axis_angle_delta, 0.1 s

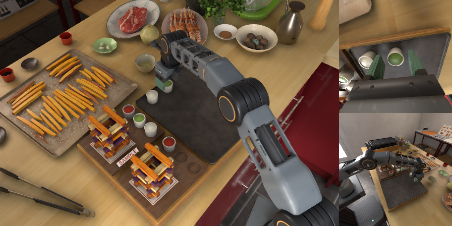R 618 -329 94, 17 -3 -98, -24 -97 -1, 58. Camera 196 384 930, 31 -54 -78, -87 -49 -1

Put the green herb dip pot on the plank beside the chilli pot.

position: 0.0 0.0 -0.5
